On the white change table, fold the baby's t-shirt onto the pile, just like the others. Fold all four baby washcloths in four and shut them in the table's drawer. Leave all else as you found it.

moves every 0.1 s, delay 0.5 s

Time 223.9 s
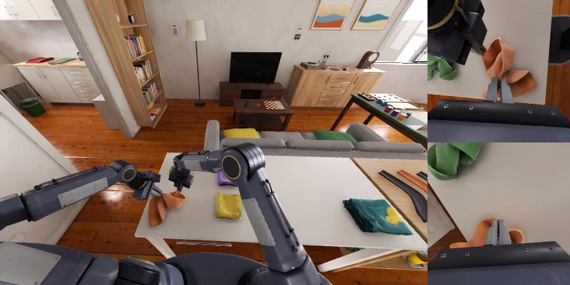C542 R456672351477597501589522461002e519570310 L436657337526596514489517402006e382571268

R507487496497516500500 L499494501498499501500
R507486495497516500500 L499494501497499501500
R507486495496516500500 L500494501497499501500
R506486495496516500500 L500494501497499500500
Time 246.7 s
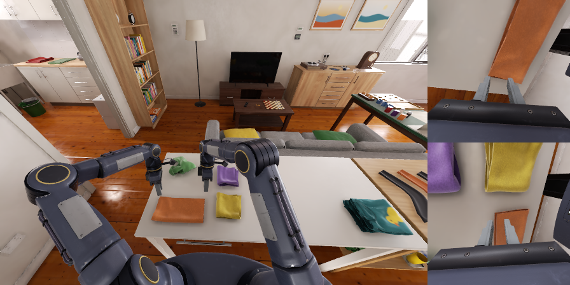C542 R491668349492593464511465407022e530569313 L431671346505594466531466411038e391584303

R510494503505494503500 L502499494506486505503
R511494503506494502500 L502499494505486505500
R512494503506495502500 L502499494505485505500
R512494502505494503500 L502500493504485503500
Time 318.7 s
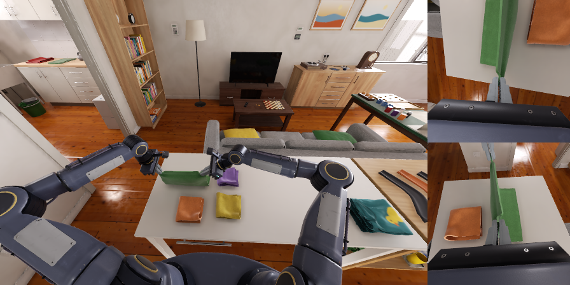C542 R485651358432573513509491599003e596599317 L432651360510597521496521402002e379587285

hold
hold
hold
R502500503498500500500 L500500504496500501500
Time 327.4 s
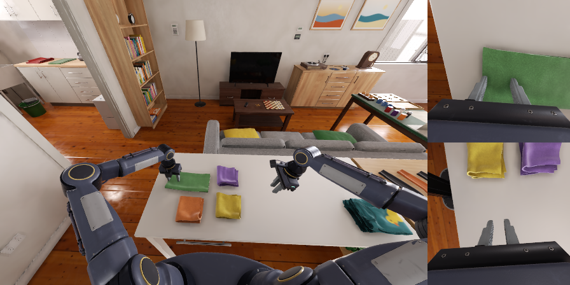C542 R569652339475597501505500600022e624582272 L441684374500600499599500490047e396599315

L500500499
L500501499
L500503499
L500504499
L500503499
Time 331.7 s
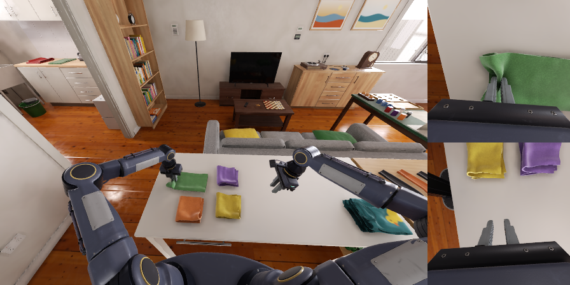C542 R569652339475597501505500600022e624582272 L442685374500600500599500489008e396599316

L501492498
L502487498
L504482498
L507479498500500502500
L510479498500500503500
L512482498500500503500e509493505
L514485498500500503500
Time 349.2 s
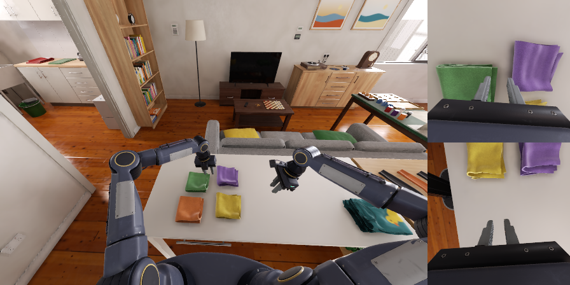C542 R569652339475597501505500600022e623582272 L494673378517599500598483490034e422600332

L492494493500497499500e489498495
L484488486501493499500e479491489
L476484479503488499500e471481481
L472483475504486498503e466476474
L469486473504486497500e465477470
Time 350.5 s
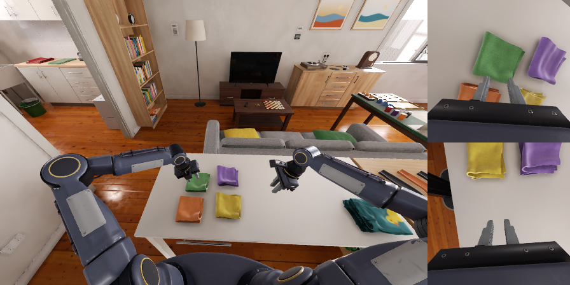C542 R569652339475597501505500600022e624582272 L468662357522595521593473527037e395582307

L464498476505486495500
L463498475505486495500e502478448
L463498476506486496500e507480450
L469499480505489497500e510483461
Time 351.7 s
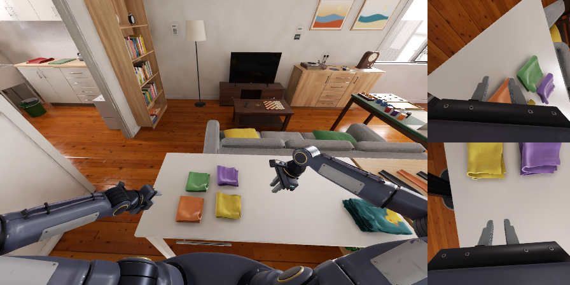C542 R569652339475597501505500600022e624583273 L433661334520585549566451558040e391558255

R502499497500500500500 B478475500
B470467501
B464460501
B462457500
B461456500
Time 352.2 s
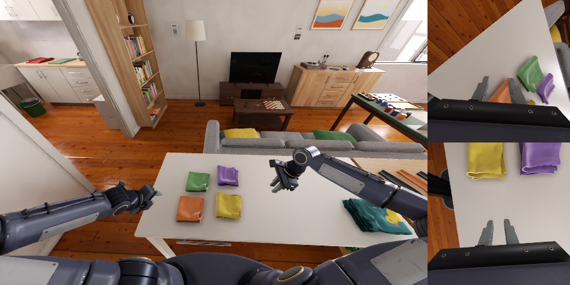C542 R570652339476597501505500600022e625582271 L434661333520585549565451558040e392558254

B461456501
B464459501
B470466500
B477475500
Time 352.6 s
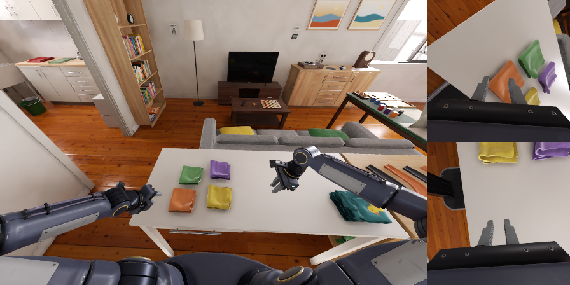C542 R569652339476597501505500600022e626582270 L433660334520585549566451558040e393558253

B485484501
hold
hold
hold
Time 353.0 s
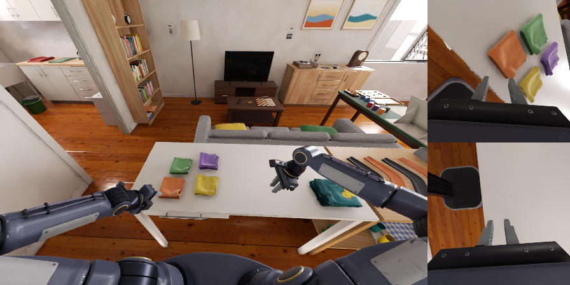C541 R569652340475597501505500600022e624583272 L433660334520585549566451558040e391558255

hold
hold
hold
hold
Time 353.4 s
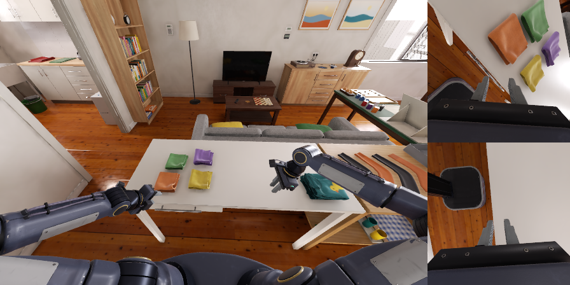C541 R569652340475597501505500600022e623583273 L433660334520585549566451558040e390559256

hold
L499503497501499497500
L498507495501498494500
L497511494502497492500
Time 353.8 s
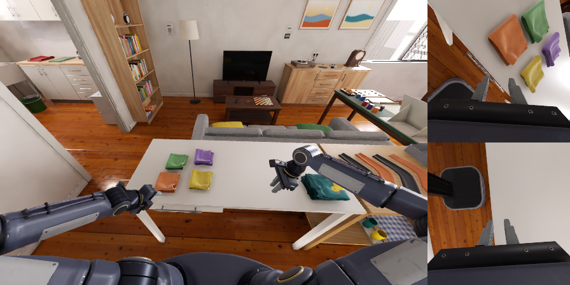C542 R569652339476597501505500600022e624583273 L433661334520585549566451558040e391558255

L496513494503496490500
L497515493502496488500
L497516494502495488500e478531487
L497517495503495489500e477536485
L497517496503496489500e479536485
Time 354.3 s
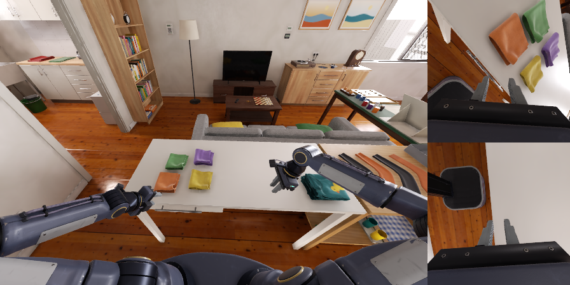C542 R569652339476597501505500600022e624582273 L432664333525582551560446559040e387562254

L497517496502496489500e481540482
L498517496502496489500e483550474
L499518497502495488500e485563467
L499517497503496489500e492566464
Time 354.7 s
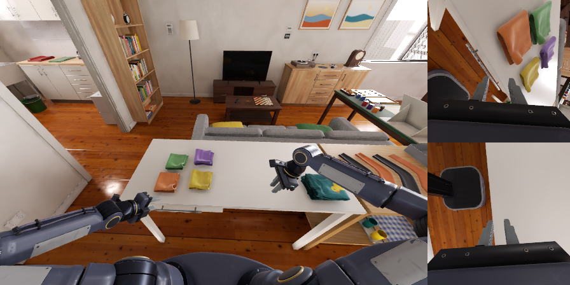C542 R569652339476597501505500600022e624582273 L431671330535575556545434560040e378575248

L499518498503496489500e499565465
Re500500500 L499519498502495489500e506564467
L500518499502496489500e512560471
L500519500503496489503e517558473
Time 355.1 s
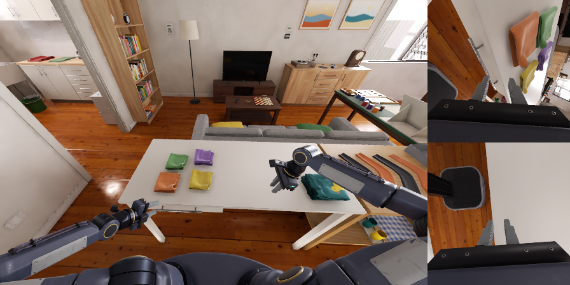C542 R569652339476597501505500600022e624582273 L430678329543567560531426560040e370597237

L500519500506497492500e523556475
L501520501508499495500e530559476
L501520502510500498500e535557479
L501521502512501499500e536550485
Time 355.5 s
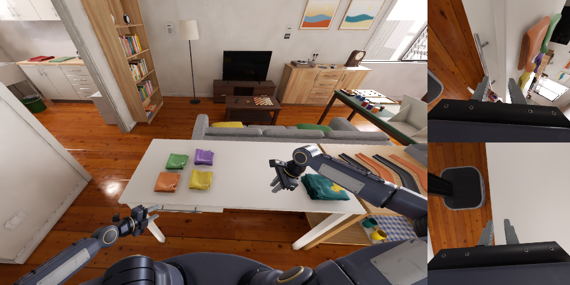C542 R569652339476597501505500600022e624582273 L430686329549557566514420559040e373626223

L501522503512501499500e534543491
L501522504512501499500e532537496
L502518503510500500500e524526500
L502514502508500500500e515517501
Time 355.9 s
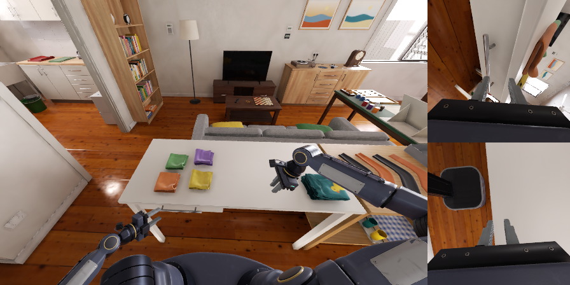C542 R569652339476597501505500600022e624582273 L430696330553543573503413549043e385652212

L500507501
hold
hold
hold
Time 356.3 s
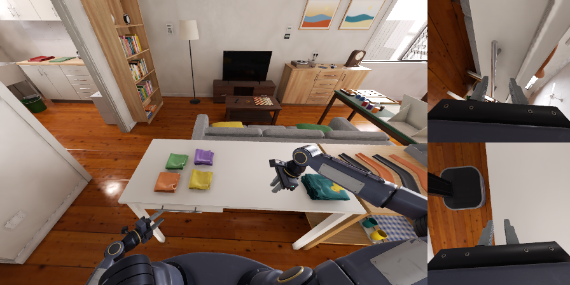C542 R569652339476597501505500600022e624583273 L431706332555528579501405533043e399668210

L502501502
L504502505501500500500e495500506
L506502509e491500510
L507503511501500500496e490500513
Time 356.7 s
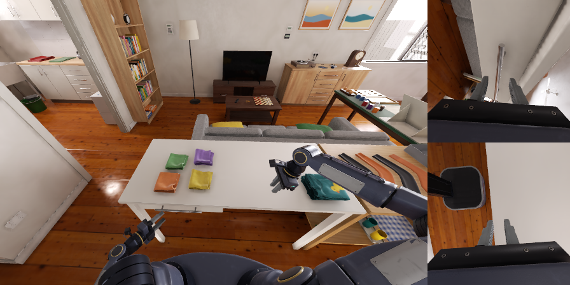C542 R569652339476597501505500600022e624582273 L431707332555525580501404529043e401670210

L507503511501500500500e490500513
L507503511501500500494e491500514
L507503511501500500500e492501514
L507503510502500500500e492501513
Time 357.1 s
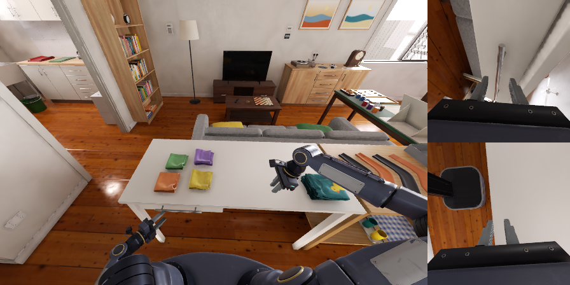C542 R569652339476597501505500600022e624582273 L433708335555525580501404528043e398670213

L506503508
L504502506
L502500503
hold
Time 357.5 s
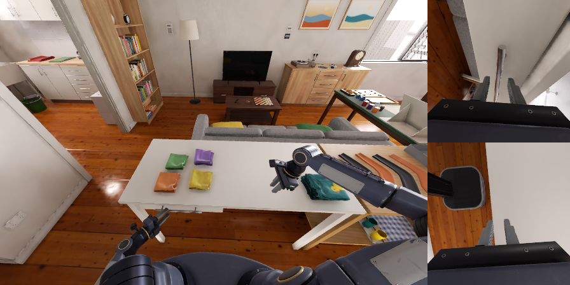C542 R569652339476597501505500600022e624583273 L436710340555523580501404527037e395671219

hold
L500500499500500500463
hold
hold
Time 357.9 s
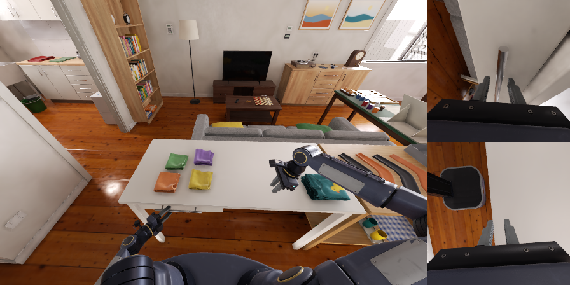C542 R569652339476597501505500600022e624582273 L438711342555522581501403526037e393671222

L500499500
hold
hold
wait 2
L500499498
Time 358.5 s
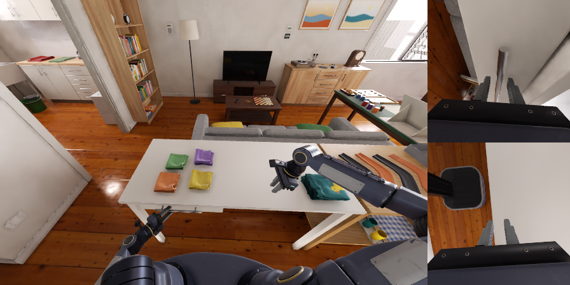C542 R569652339476597501505500600022e624582273 L438711343555522581501403526012e393671222

L500499496e499497497
L500499493e499496496
L500499492e499496494
L500499491e500496494
L500499491e500496493
L500499491e500496494
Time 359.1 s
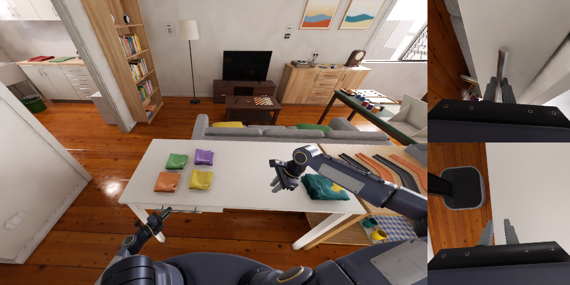C542 R569652339476597501505500600022e624582273 L438711342555523581501403526011e393671222

L500499491e500496494
L500499492e500496494
L500499492e500496494
L500499492e500495494
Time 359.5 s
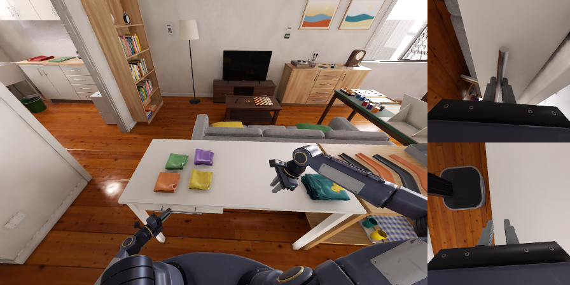C542 R569652339476597501505500600022e624582273 L437711340555522581501403526011e393670220

L500499492e500495495
L500499492e499495495
L500499492e499495495
L500499492e499495495
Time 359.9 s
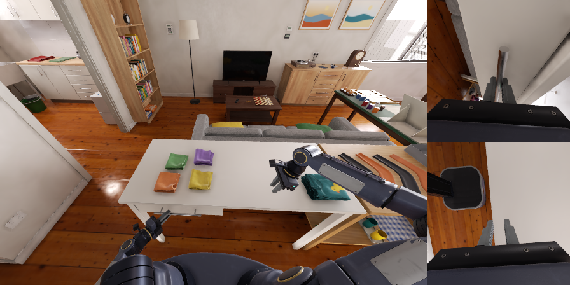C542 R569652339476597501505500600022e624582273 L437711337555522581501403526011e393668218

L500499493e499496495
L500499493e499496495
L500499492e500495495
L500499492e500495495
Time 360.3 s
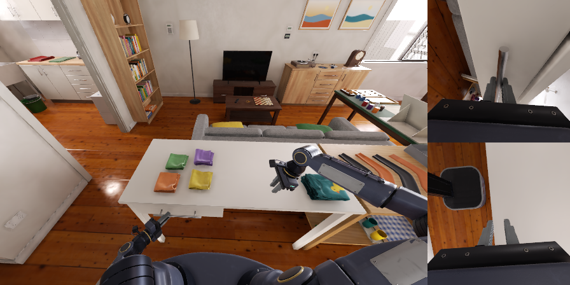C542 R569652339476597501505501600022e624583273 L437711335555522581501403526011e393667216

L500499492e499495495
L500499492e499495495
L500499492e499495495
L500499493e499495496
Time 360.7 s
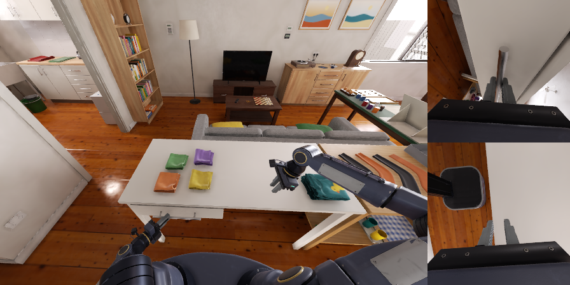C542 R569652339476597501505500600022e624582273 L437711332555522581501403526011e393666214

L500499493e499494496
L500499492e499494496
L500499492e499495495
L500499492e499495496
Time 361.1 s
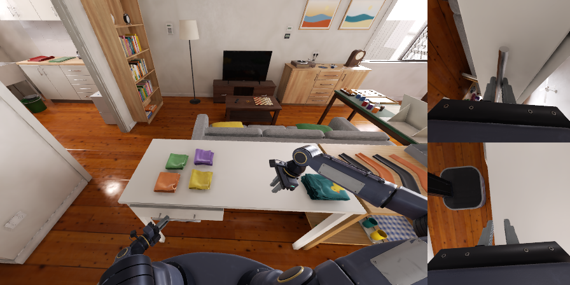C542 R569652339476597501505500600022e624583273 L437711330555522581501403526011e393664212

L500499493e499494496
L500499493e499494496
L500499493e498495496
L500499492e499495496
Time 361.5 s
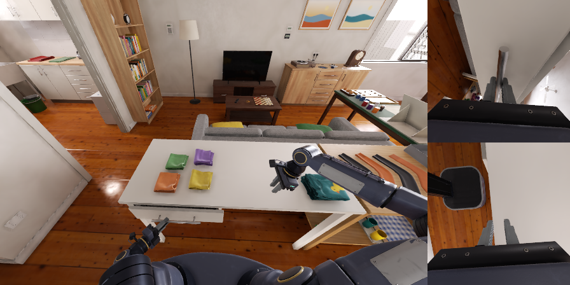C542 R569652339476597501505501600022e624583273 L437711327555522581501403526011e394663211

L500499493e499494496
L500499493e499494497
L500499492e499494496
L500499492e499495496
